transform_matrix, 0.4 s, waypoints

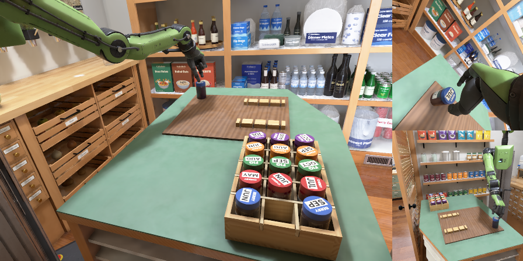R 721 3 1009, 18 -21 -96, 75 66 0, 35, tips 15 13 124, 15 80 126, 7 44 74, -10 40 66. Base. Camera 115 -877 1293, 48 75 -46, 82 -57 -8
matrix: -0.637 0.749 0.182 0.721 0.720 0.662 -0.206 0.003 -0.275 -0.001 -0.961 1.009; gripper: 0.035; thumb: 0.015 0.013 0.124; index: 0.015 0.080 0.126; middle: 0.007 0.044 0.074; ring: -0.010 0.040 0.066
base: 0.000 0.000 0.000

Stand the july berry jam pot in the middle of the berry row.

matrix: -0.629 0.757 0.178 0.720 0.728 0.653 -0.208 0.004 -0.274 -0.002 -0.962 0.974; gripper: 0.034
